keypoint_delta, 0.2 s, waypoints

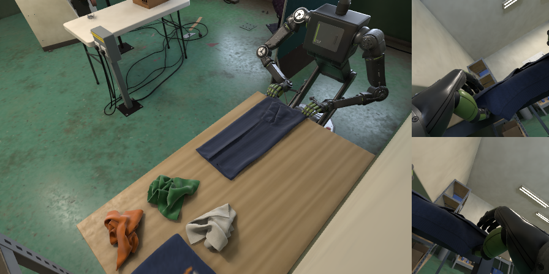R 370 1054 1212, -60 28 -75, -21 -96 -19, 41, tips 15 17 124, 21 73 125, 4 74 125, -12 74 122, -27 71 109. L 519 1052 1056, -79 28 -54, 21 96 19, 41, tips 15 -17 124, 21 -73 125, 4 -74 125, -12 -75 122, -27 -71 109. Base. Camera 1849, -3 76 65, 100 5 0

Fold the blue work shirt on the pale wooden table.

R501497500498492499501508502t500505500i500496500m500495500r500495500l500495500 L500497500500494499503510502t500495500i500504500m500505500r500505500l500505500 B500500500
